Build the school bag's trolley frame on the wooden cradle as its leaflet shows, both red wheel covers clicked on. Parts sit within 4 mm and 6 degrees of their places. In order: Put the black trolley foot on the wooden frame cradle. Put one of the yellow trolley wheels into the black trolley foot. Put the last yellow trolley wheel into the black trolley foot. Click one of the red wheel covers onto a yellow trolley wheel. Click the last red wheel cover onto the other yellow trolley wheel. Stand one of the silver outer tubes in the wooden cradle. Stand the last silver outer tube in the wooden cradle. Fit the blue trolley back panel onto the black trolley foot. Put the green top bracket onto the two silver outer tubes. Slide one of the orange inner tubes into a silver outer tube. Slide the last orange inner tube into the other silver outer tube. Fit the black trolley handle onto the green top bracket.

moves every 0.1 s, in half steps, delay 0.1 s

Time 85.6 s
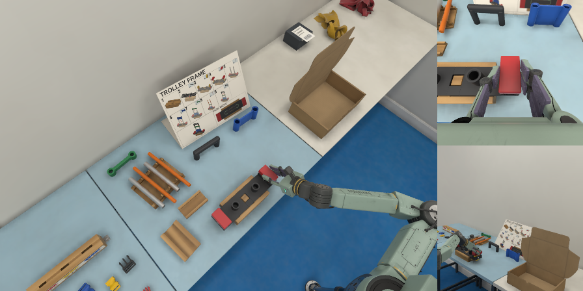C562 R560762352448564557574500567039e680724300

R500510500
R500510500
R500512502
R500508500
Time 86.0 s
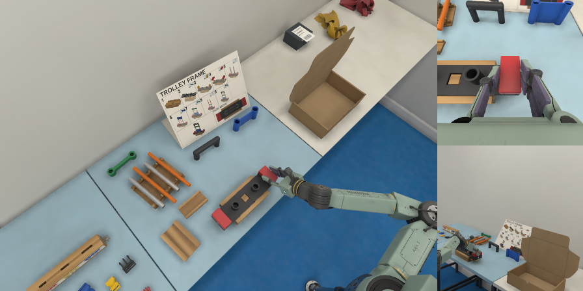C562 R560764352448564557574500568039e680726300

R500500500
hold
hold
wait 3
R500508500
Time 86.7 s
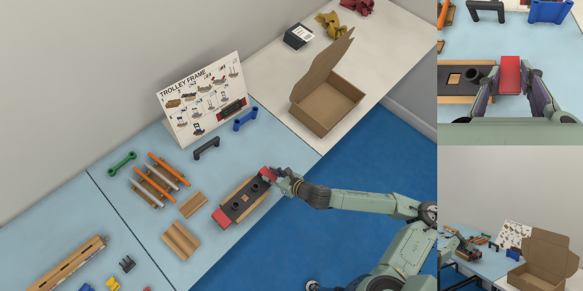C562 R560764352448564557574500567039e680726300

R500514500
R500522500
R500528502
R500528502
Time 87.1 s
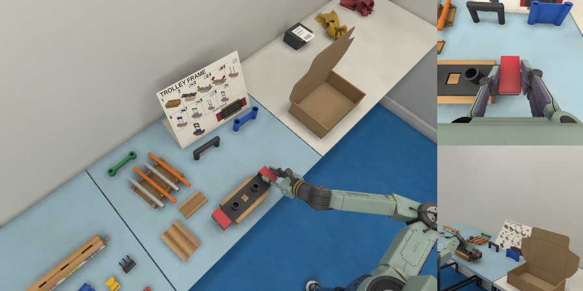C562 R560765352447562558574500568039e681728300

R498526500
R498518500
R498508500
R498498500
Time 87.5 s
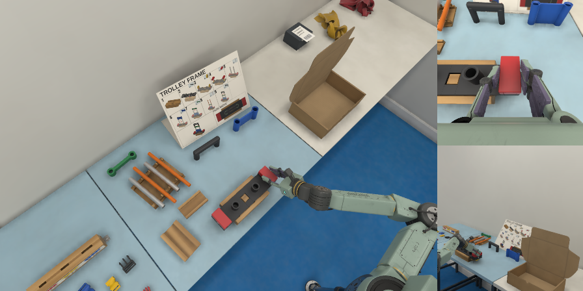C562 R560765352447562558574500568039e681728300

R500492500
R500490500
R500492500500500500500
hold
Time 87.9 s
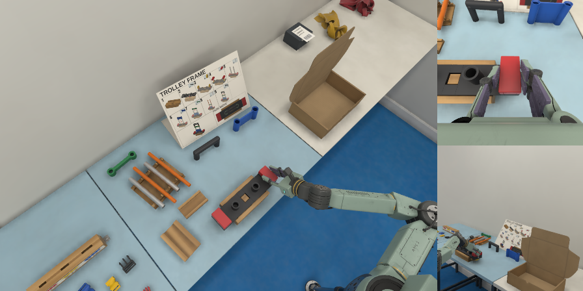C562 R560764352449564557574499567039e680725301

hold
hold
R500502500
R500504500498500502517
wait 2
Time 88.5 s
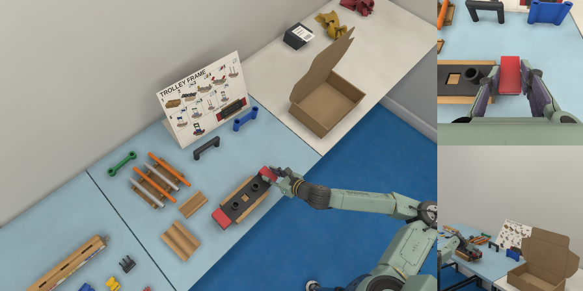C562 R560764353448564557574499567041e680726300

hold
hold
hold
hold
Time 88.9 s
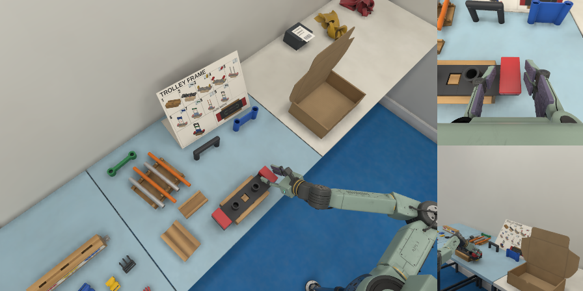C562 R560764353448564557574500567056e680726300

hold
R505490493
R513476487
R524454474502500500500
R525438465504496496500e525444469
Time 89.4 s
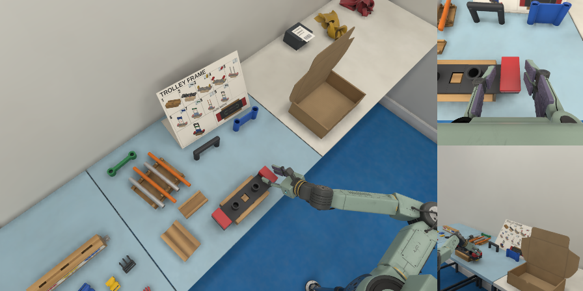C562 R562760350448564557574500567056e683723297

R488440475512482483500e492420505
R443450491523464470479e450410543
R420470504531452463500e431414555
R418484508534448460500e425426552
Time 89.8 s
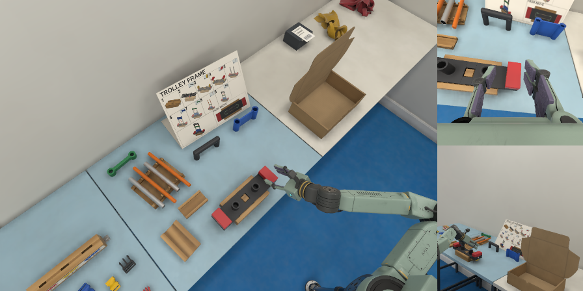C562 R556748346448565556559480578054e676705303

R421494510536448460500e422436546
R422502508536448460500
R426508505536448460500e428476541
R426508503538446460500e430492541
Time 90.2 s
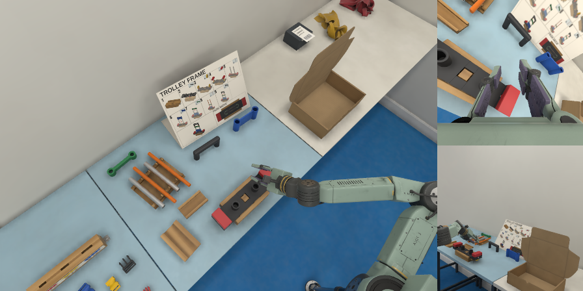C562 R539748348447566552514446583035e659694313

R430514501537446462500e433504537
R430516499539446462500e431502533
R429518495539446462500e431512533
R429518493539446464500e428506527
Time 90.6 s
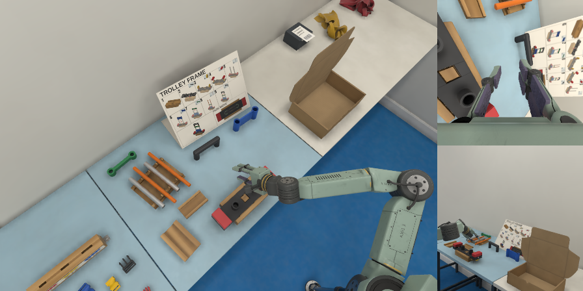C562 R523751348446568550465428560035e643695320

R431518491539448466500e430500521
R430518487539448464500e430506521
R432520484539448464500e427500515
R430522483539446464500e429506513
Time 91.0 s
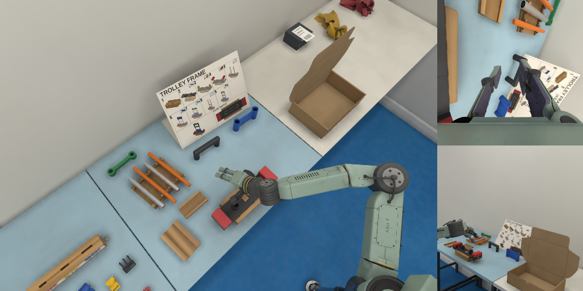C562 R507755346445569547429432517035e627695325

R432518481539446466500e428502507
R431520477539446466500e424492501
R429518477541448466500e426506503
R427520475541446466500e424506499
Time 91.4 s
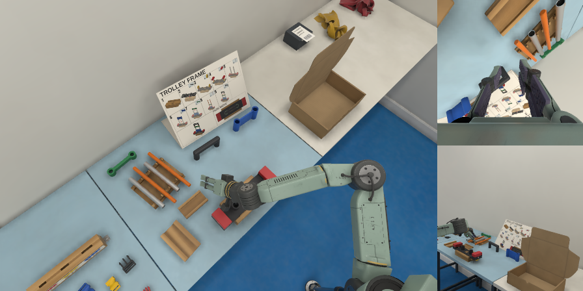C562 R492759342445570546417455468035e610695326

R429522475537448468500
R429520475535452470500
R440522480530460477500
R452520487523470484500
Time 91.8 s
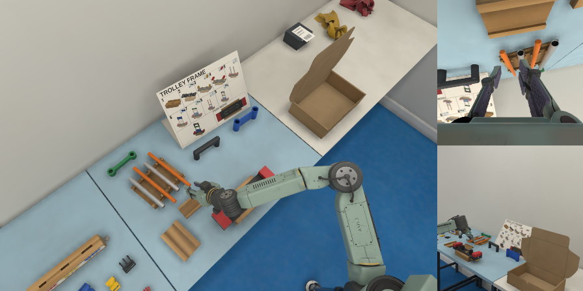C562 R476764336445571544430489430035e593694323

R471514493513482491500
R485508495506492495500
R496504498502498498500
hold
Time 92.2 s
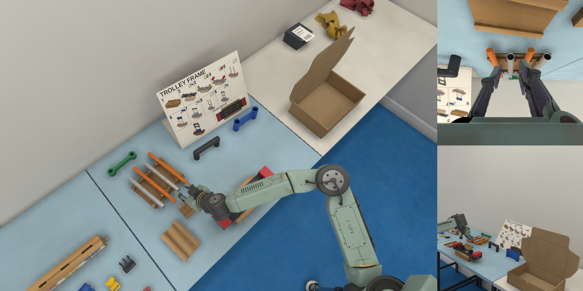C562 R470767335444570544438500421035e589694322

hold
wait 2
R491510507
R481522514
R472534521
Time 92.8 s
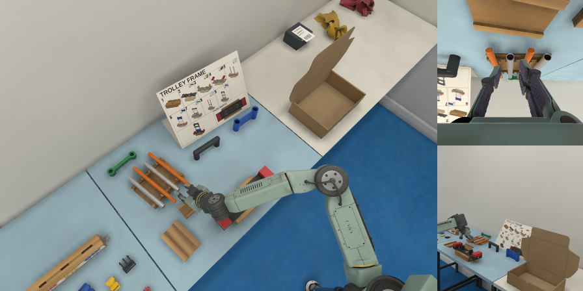C562 R469769336445571544438500422035e587696322

R466540527
R468540525
R474534521
R483522514
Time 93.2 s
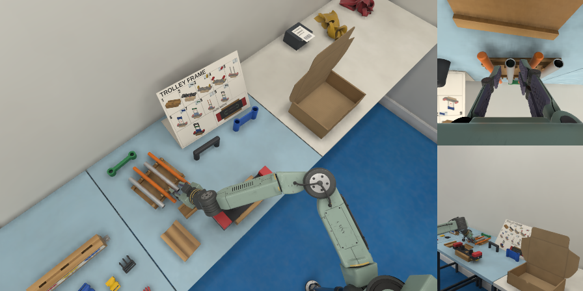C562 R462777341445571544438500421035e580703321

R493512507
hold
R498500500498500500500
hold
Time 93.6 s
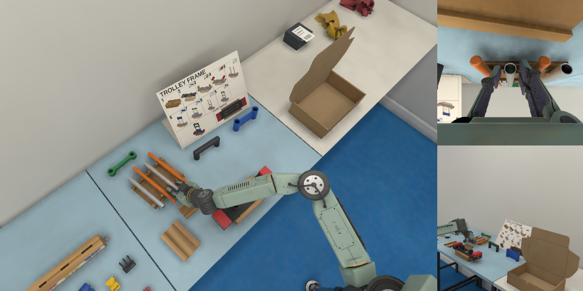C562 R461779342445571544438500421035e579705321

R500500500500500500473
hold
hold
hold
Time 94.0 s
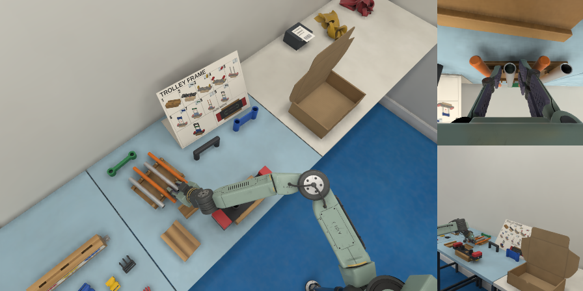C562 R461779342445571544438500421027e579705321

hold
hold
hold
hold
